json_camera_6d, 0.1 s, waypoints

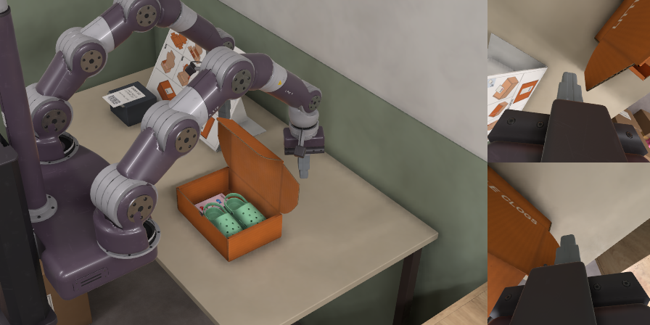R 148 22 1894, 5 77 63, 100 -5 -1, 0. L -53 -131 2096, 4 78 62, -51 55 -66, 0. Base. Camera 1349, 0 -80 -60
{"right": {"position": [0.148, 0.022, 1.894], "rotation": [-0.021, -0.633, 0.774, 0.999, -0.049, -0.013], "gripper": 0.000}, "left": {"position": [-0.053, -0.131, 2.096], "rotation": [0.861, 0.285, -0.421, -0.506, 0.554, -0.661], "gripper": 0.000}, "base": [0.000, 0.000, 0.000]}

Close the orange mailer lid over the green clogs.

{"right": {"position": [0.148, 0.021, 1.895], "rotation": [-0.021, -0.633, 0.774, 0.999, -0.048, -0.012], "gripper": 0.000}, "left": {"position": [-0.015, -0.112, 2.074], "rotation": [0.936, 0.179, -0.304, -0.348, 0.604, -0.717], "gripper": 0.000}, "base": [0.000, 0.000, 0.000]}
